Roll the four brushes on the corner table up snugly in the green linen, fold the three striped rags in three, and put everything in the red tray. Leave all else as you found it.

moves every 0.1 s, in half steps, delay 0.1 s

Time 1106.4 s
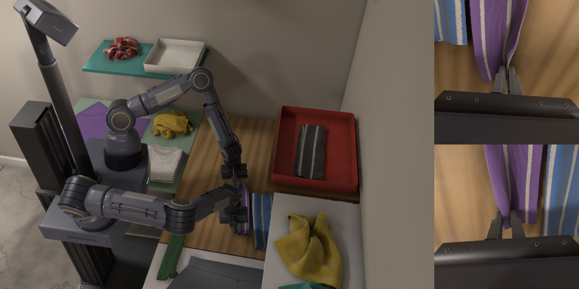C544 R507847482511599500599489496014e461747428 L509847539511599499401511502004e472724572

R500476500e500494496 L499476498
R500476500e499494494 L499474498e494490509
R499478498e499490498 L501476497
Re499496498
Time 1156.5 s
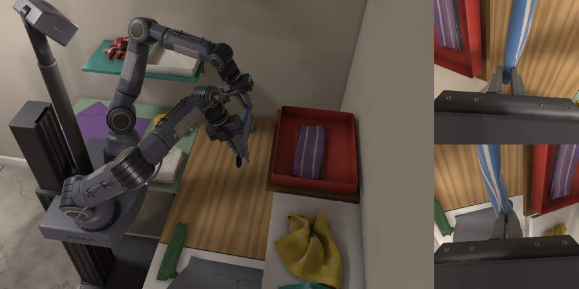C544 R508733484544590493588455483004e436692426 L519733539544590492412545516013e423678581

R535444493501500486500 L541442494498502485500
R541448491500500484500 L546446491498502485500
R546454491500500484500 L548454490496502486500
R548464490500500484500 L549464489496502486500e533514501
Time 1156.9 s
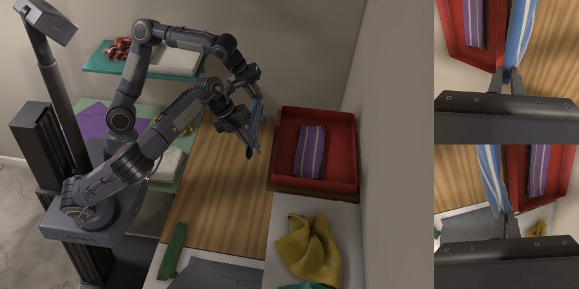C544 R517722483553584493583446484004e435690429 L528722538552584489417554517013e426678580

R548476490501500486500e516512507 L549476489498502485500e535516500
R548486490500500488500e521518508 L551488488497500488500
R550494486499500491500 L551494488498500492500
R553496487499500494500 L553496487499500494500
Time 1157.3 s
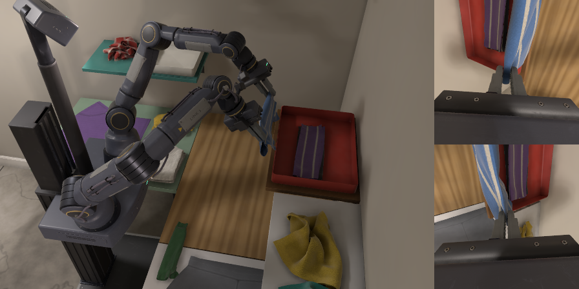C544 R528718481560580493578440484004e438692432 L539718536559579487422561516013e434682579

R556496487499500494500 L556496487
R556496487 L556496487500500496500
R554498486499500494500 L554496486500500493500
R554498486499500494500 L554496486500500493500
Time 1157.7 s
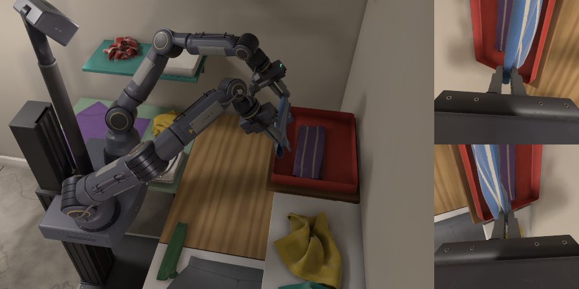C544 R540717478563578492576437484004e443696437 L552717533562578487424563516013e444687574

R556498487500500493500 L554498486499500494500
R553500487499500491500 L551500488498500492500
R550504486498500489500 L551502488498500489500
R548508487497500488500 L551506488497500488500
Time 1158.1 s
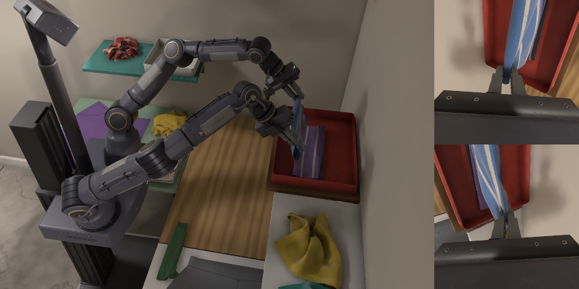C544 R552718476567574492573433485004e448701444 L564717531565574486427567515013e454693568

R548510487499498487500 L548512487497498488500
R545512489500498488500 L544514487497498488500
R540514490500498488500 L538512489498500489500
R533516492499498491500 L533514492499500491500
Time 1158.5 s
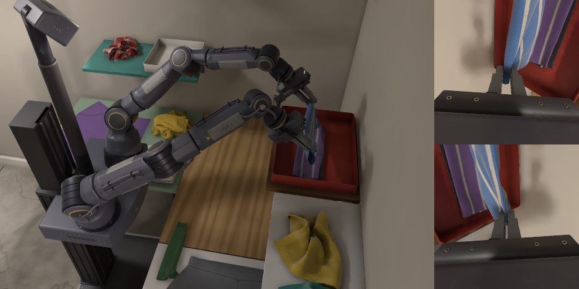C544 R563720473572569492567427486004e452707449 L575720528571568485433573514013e460698564

R529518490500498493500 L530518491500500493500
R525520494501498495500 L525520492499500494500
R522520494501498495500 L522520494499500494500
R519518496501498495500 L519518496
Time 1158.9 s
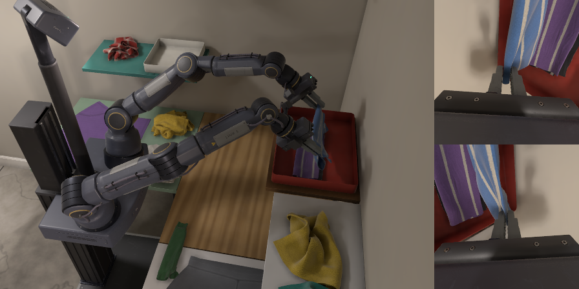C544 R570725472576565493564424487004e455712452 L581725527575565484437576513013e464703560

R515514493500498493500 L516514495500500496500
R507510496 L507508496
R498502497 L499502498
hold
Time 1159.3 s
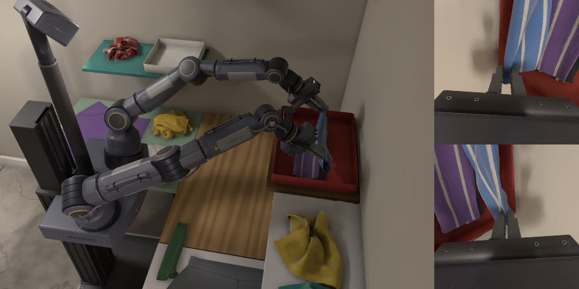C544 R573728471578563494562422487004e456714451 L585728526576563484438578513013e466706559

hold
hold
hold
R495500499
L496498498
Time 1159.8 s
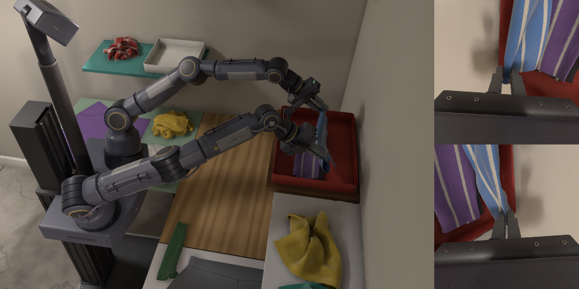C544 R573728471578563494562422487004e456714451 L585728526576563484438578513013e466706559

hold
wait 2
L495498499
R493494500 L493494500
R486476499 L487476501
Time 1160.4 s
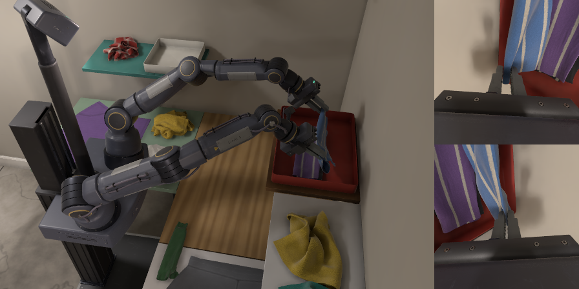C544 R573728471578563494562422487004e456714451 L585728526576563484438578513013e466706559

R478456502500502500500 L478456502
R470442504 L470440504
R464440506498502501500 L465440507
R455440506498502504500 L456438508500500504500
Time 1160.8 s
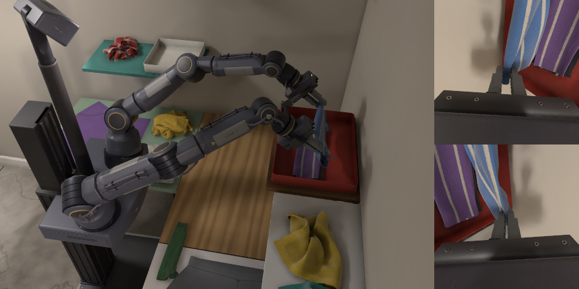C544 R570720472578563493562422487004e454710452 L581720527576563484438578513013e464702560

R446442507498504508500 L447442509502500508500
R438450510499504510500e484474508 L441448510502500508500
R433458513499504510500e480470486 L433458513502500511500e470472523
R434474510501502509500e479470469 L433474513502500511500
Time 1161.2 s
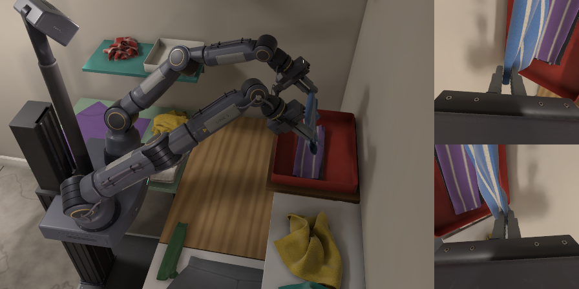C544 R560708474574567491565426486004e450704454 L571708529574566485435575514013e457695562

R432484511502500511500e478470464 L433484513502500511500
R430488512503500512500 L433488513502500511500
R430490512503500512500 L432488511503500512500
R430494512502500511500 L431494514503500512500
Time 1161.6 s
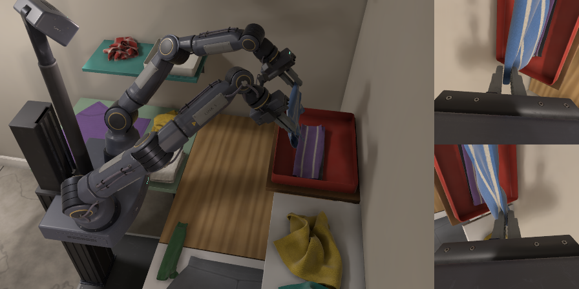C544 R546704477569572491570431485004e445697446 L557704532568572486430570514013e449689569

R430498512502500511500 L430496512503500512500
R431500514503500512500 L429500515503500512500
R428504513504500514500 L427506514503500512500
R427510514503500512500e482488471 L427510514503500512500
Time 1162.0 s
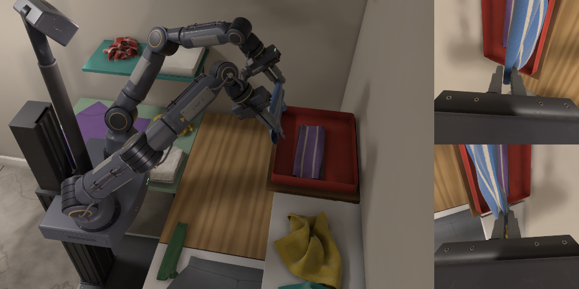C544 R531703480563577492576437484004e439691440 L543703535562578487424563516013e439683574

R428516513503500512500 L430514512503500512500
R435520512503500512500 L435518512503500512500
R443522511503500512500 L443522511503502512500
R454526509503500512500 L454526509500502512500
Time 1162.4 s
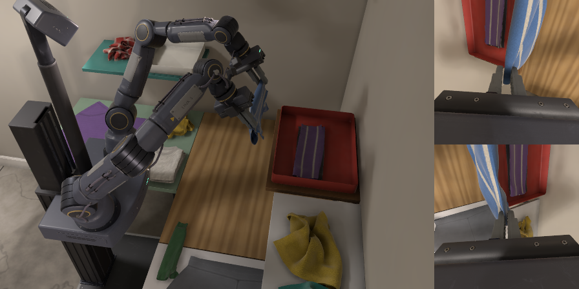C544 R517706483556583493581444483004e435688434 L528706538555583489419556517013e428678578

R460532508502500511500 L461534509500500512500
R465542507502500511500 L465542507502500511500
R466550506502500511500 L466550506501502509500
R469558507502500511500e505510481 L469556507501502509500
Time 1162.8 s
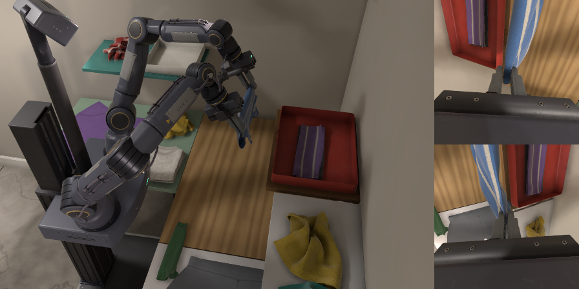C544 R508714485549587494585451482004e432687430 L520714540548587489415549518013e422677580

R472562508501502509500e507514481 L472560508501500509500
R475568506501502509500 L474568507499500510500
R478568506502500511500 L478568506499500510500
R481566504502500511500 L480566505502502511500
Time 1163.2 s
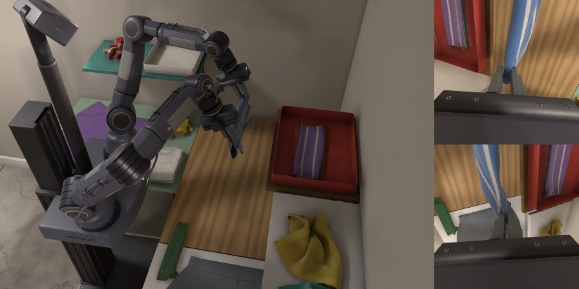C544 R503727487543590494588457481004e433689427 L514727541542590489412543518013e418676581

R484566505502500511500 L484566505502502511500
R486566504502500508500 L486566504501500509500
R488564503502500508500e519522489 L488564503501500506500
R489564502502500508500e522526489 L489564502501500506500
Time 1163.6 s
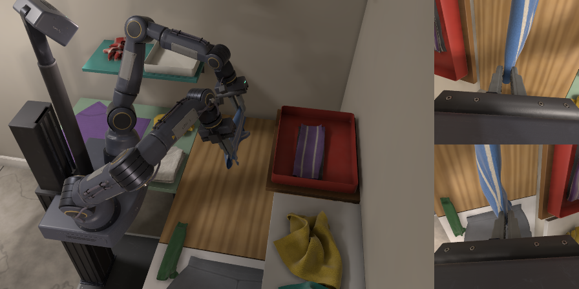C544 R500742488537593496591463481004e436692425 L511742543535593489409536519013e420677582

R490566503502500508500e521526492 L490566503502500508500
R490568503502500508500 L490568503502500508500
R490572503502500508500 L490570503502500508500e532520511
R491572501501500506500 L492570502501500506500
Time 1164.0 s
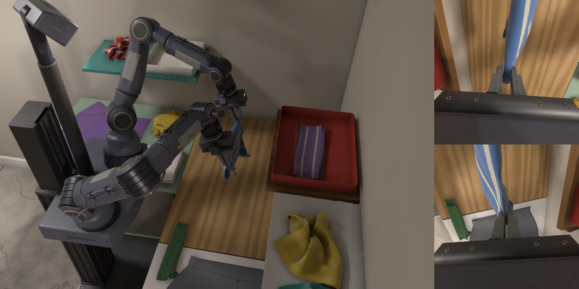C544 R498756489531595497593469480004e440697423 L510757543530595490407531520013e425679583

R492570502501500506500 L494568501501500506500
R494568501502500508500 L492568502502500508500
R496568500502500508500e527536498 L494570501502500508500
R496568500502500508500 L496568500501500506500
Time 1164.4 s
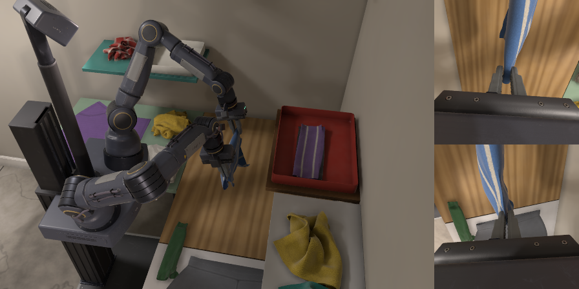C544 R497772489526597498594474480004e444702423 L509772544524597492405525520013e432683585

R496568500502500508500 L498568501501500506500
R498566501501500506500 L498566501501500506500
R498568501500500504500 L498568501500500504500
R500570500500500504500e524542504 L500568500500500504500
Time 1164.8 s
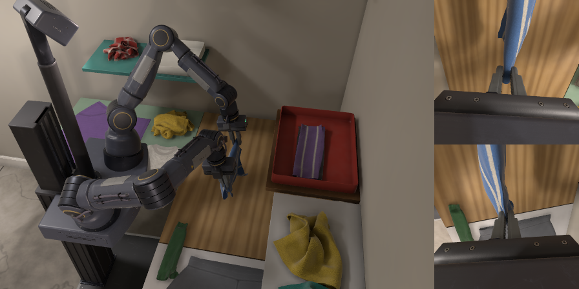C544 R497787490521598499596480479004e449710423 L508787545519598493404520520013e440689585

R500568500500500504500e523546503 L502568499500500504500
R502568499502500503500 L502568499502500503500
R502562499502500503500 L502562499502500503500
R502554499500500504500 L502552499502500503500
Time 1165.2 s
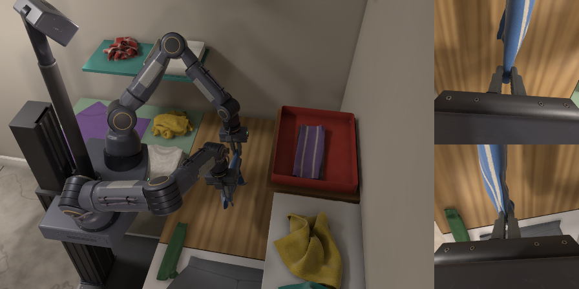C544 R497802490517598500596483479004e454718424 L509802545516599493404517520013e449696584

R500544500500500504500 L500542500500500504500
R499524498 L500524500
hold
hold
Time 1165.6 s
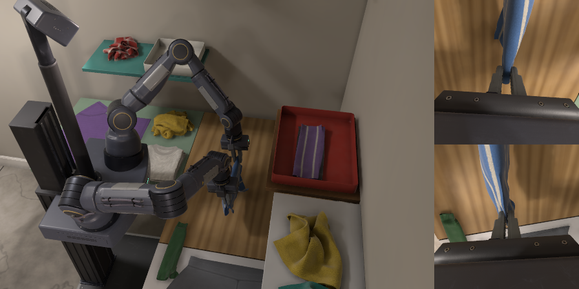C544 R498812490515599500597486479004e456723425 L510812545513599494403514520013e454702584

R497498499
hold
hold
R500498500
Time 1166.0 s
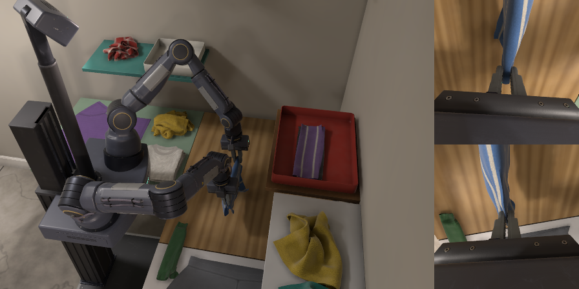C544 R498812490515599500597486479004e456723425 L510812545513599494403514520013e455702584

hold
hold
hold
hold
hold
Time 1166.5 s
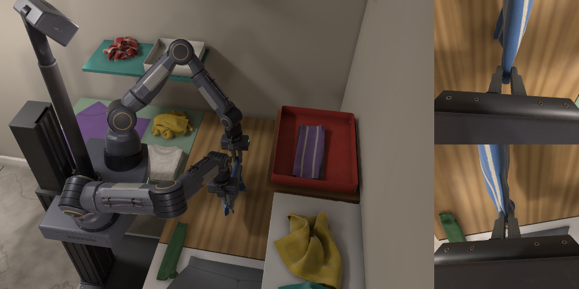C544 R498812490515599500597486479004e456724426 L510812545513599494403514520013e455702584

hold
hold
R489520502501500502500 L491520501
R480542502e510528501 L483540503501500502500
R477554505501500502500 L477552505
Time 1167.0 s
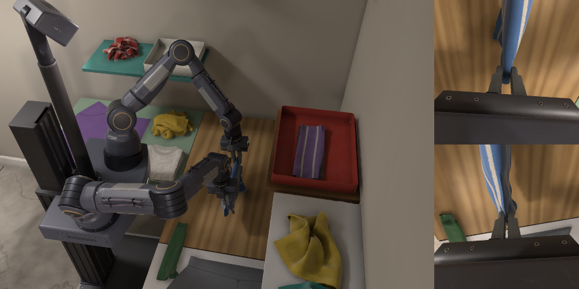C544 R497815490514599500597487479004e456724426 L509815545512599494403513520013e455702583

R477550505501500502500 L476550503
R473550505502500503500 L472552503501500502500e519526500
R470550504 L470550504
R470552504 L469550507501500502500
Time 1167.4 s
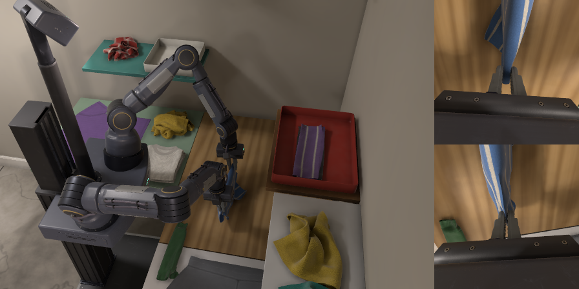C544 R492826491512599501597488479004e458730426 L504826546511599494403512520013e459707583

R468550505499500503500 L468550505501500502500
R466546506e508532505 L468546505499500503500
R468542505501498502500e507530508 L468542505499500503500
R468538505501500502500e506528506 L469536507501500502500
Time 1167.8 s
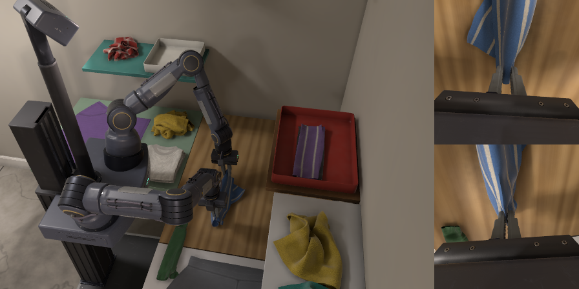C544 R486837493511599501597490479004e460736428 L498837547509599494403510520013e462712581

R468536505502500503500e505522509 L468536505501500502500
R473530505e504520507 L473530505501500502500
R480522502501500502500e503516505 L478522502501500502500
R482518501499500503500e503516505 L482518501501500502500
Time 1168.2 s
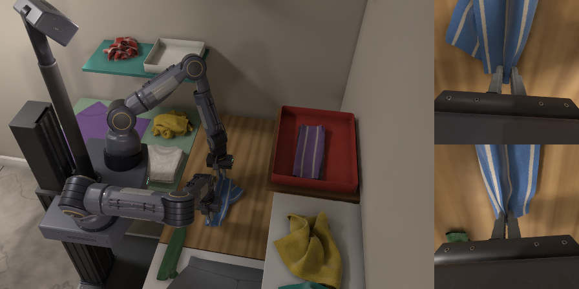C544 R480844494509600502597492479004e461740430 L492844549508600495403509520013e465715579

R482518501 L485516502501500502500
R488516500 L489510502501500502500
R493516497501500502510
R493514497499500503504
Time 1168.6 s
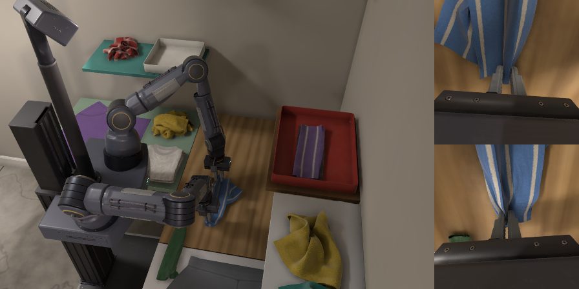C544 R478846495508600502598492479004e462742431 L489847549506600495402507520013e467717577

R491512496498500504511
R491506501499500503500
R491500501501500502512
R491502501501500502500
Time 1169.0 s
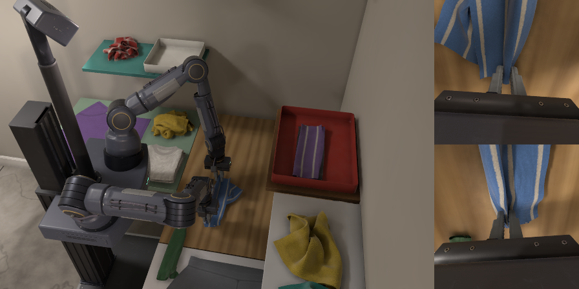C544 R477848495507600502598494479008e462744431 L490847549506600495402507521013e467717578

R492502498501500502516
R492502498
R493502500
hold
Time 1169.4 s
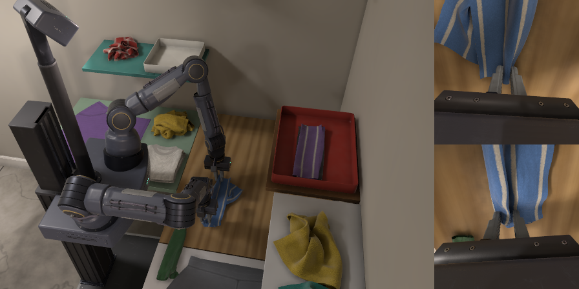C544 R476848495506600503598495479024e462744431 L489847549506600495402507520013e467717578

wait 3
R497498499500500500504 L497498499500500500510
R496496500500500500508 L496498500500500500515
R496494500 L495498499
R496492500 L495496499500500500513
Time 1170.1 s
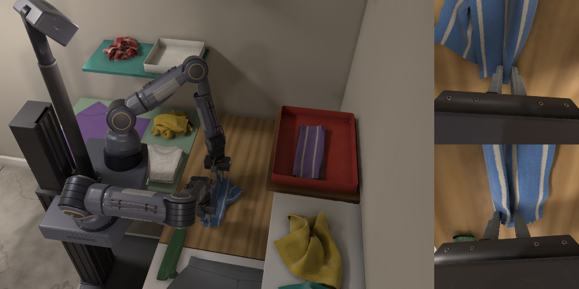C544 R475848495506600503598495479024e462743431 L489847549506600495402507521016e467717578

R497484499 L495488499
R497476499498500501500 L496480500501500502500
R497468499 L497472499502500503500
R497464499498500501500 L499468498502500503500
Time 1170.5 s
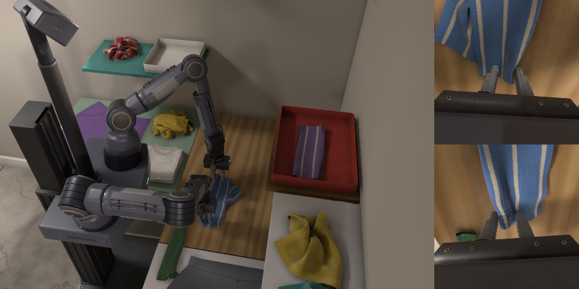C544 R475845495505600502598495479032e462741431 L489845549506600496402507521029e466715578

R497468499499500503500 L497470499504500502500
R499478498499500503500e498496492 L499478498504500502503
R511488495499500503500 L508488498502500503500
R525496492499500503500 L520496498
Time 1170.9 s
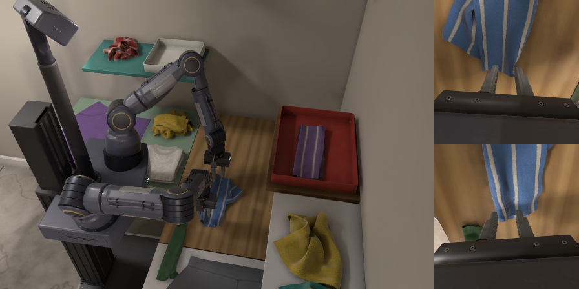C544 R475839495504600501598497479032e461737430 L489839549504600498402504521029e463711580

R542502488499500503500 L531502497502500503500
R553502484499500503500 L542502496
R553500484499500503500 L542500496503500501500
R547500485499500503500 L537500496503500501500
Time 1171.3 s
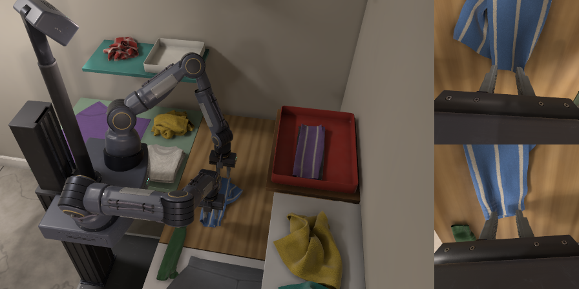C544 R483839493501600501598499479032e461739429 L495839549501600499402501521032e465715581

R527500491 L521498496501500502500
hold
hold
hold
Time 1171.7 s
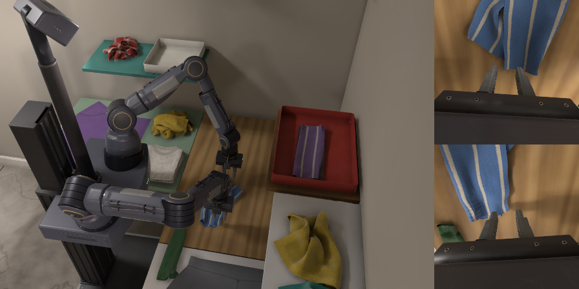C544 R490839491500600500598500479032e461741429 L501839548500600500402500521032e466717581

R495510499e501514497 L495510503
R493520500 L492522507501500502500
R490524499 L491528508
R490522499 L491524505501500502500
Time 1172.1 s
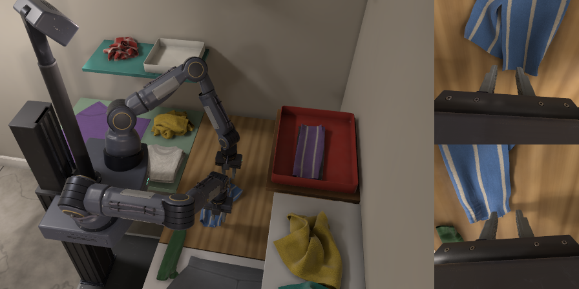C544 R489841491500600500598500479032e461743429 L500841549499600500402500521032e467719581

R492518498 L493518504
R496512498 L496512500
R499508498 L497508499
R499508498 L499506498
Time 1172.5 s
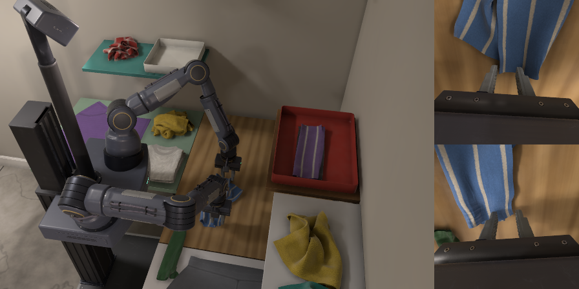C544 R488845491500600500598500479032e462745430 L499846550499600500402499521032e468722580

R499508498 L499506498
R497508499 L499508498
R497508499 L497508499
R498506501 L497508499
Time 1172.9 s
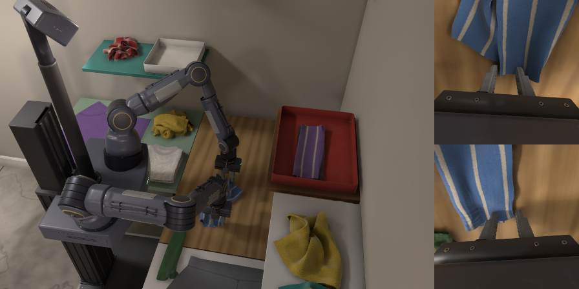C544 R488847491500600500598500479032e462746430 L499848550499600500402499521032e469723580

hold
R497502499
hold
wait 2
R497502499499500498497 L497502499500500500497
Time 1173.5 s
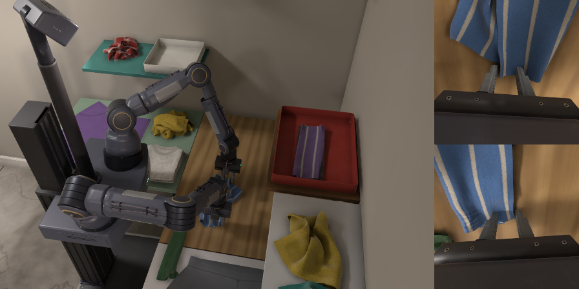C544 R488848491500600500598500479032e462747430 L499849550498600500402498521032e469724580

R496502500 L496502500
R496500500499500498496 L494502501499500498496
R493500500 L493502500
R493502500501500497500 L493502500501500497496
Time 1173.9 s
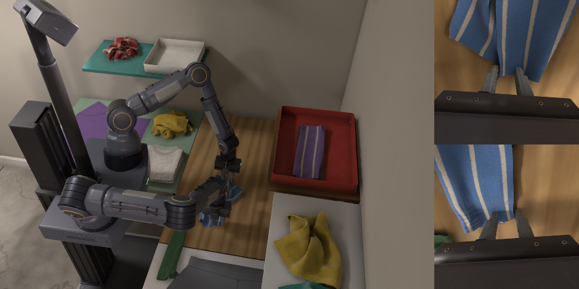C544 R488848491501600500598499479029e462746431 L498849550499600500402499521028e469724580

R495502499501500497496
L496502500501500497496
R496502500499500498496 L494502501
R495502499498500497500 L494502501499500498497
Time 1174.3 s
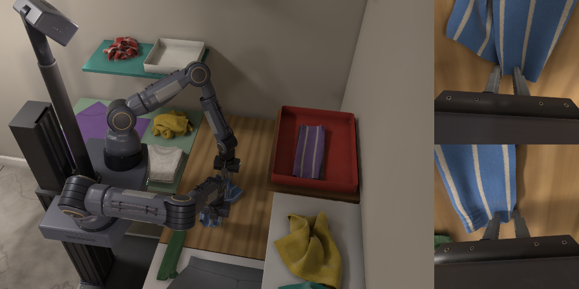C544 R487848491502600500598498479020e462746431 L498849550500600500402500521021e469723579

R495502499500500496496
R493502500 L496502500499500498497
R495502499499500498497 L493502500
R493502500499500498500 L493502500501500497497
